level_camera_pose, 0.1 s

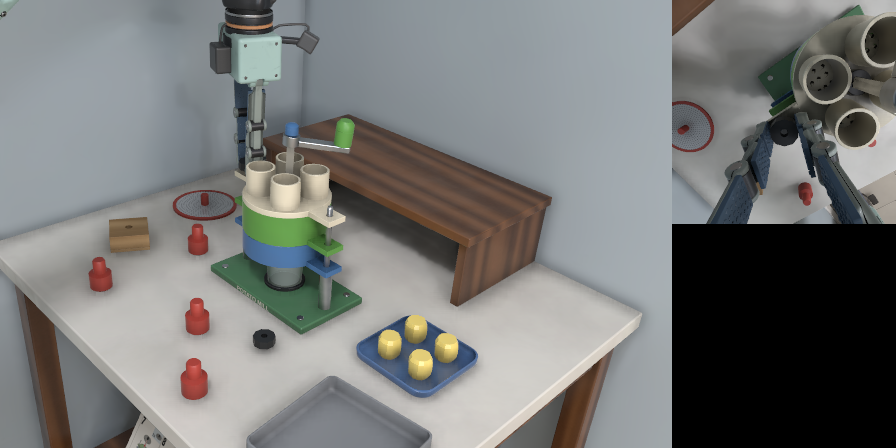R -100 423 975, 1 100 0, 42 0 -91, 28. Base. Camera 607, 3 48 88, 100 -6 0
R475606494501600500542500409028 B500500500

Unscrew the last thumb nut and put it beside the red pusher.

R475605494500600500578500438015
